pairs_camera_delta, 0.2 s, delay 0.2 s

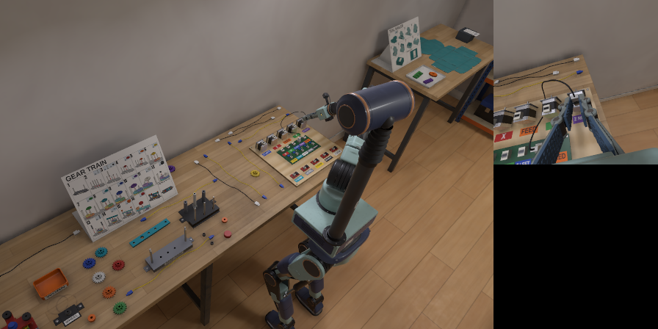R 340 -264 2128, -54 11 83, 73 -43 53, 16. Base. Camera 1384, 9 -70 -71

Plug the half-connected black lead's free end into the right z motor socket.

position x=+0 y=+5 z=+6 rotation rx=+0.1 ry=+0.1 rz=+0.0 grip=-16 | base forward=+0 left=+0 turn_left=+0.0
